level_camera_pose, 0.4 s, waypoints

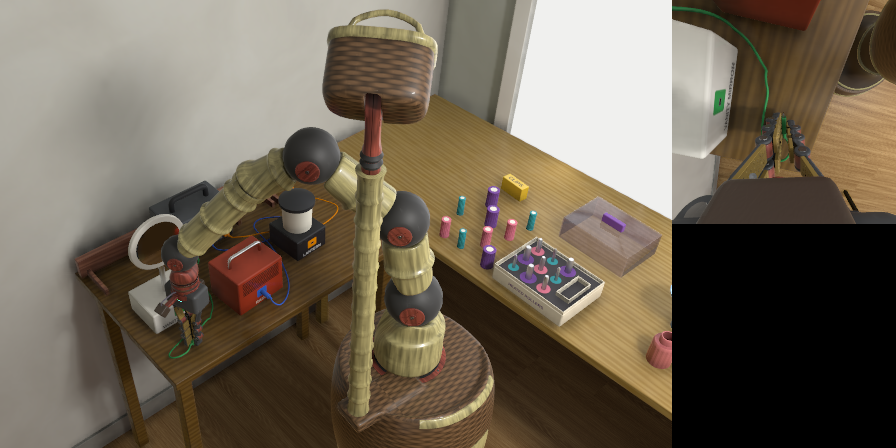R -322 1407 1208, 1 100 -1, 86 -1 -51, 7. Base. Camera 2221, 1 65 76, 100 -2 0
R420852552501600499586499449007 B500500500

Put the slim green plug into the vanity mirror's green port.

R420851552500600500598500479000
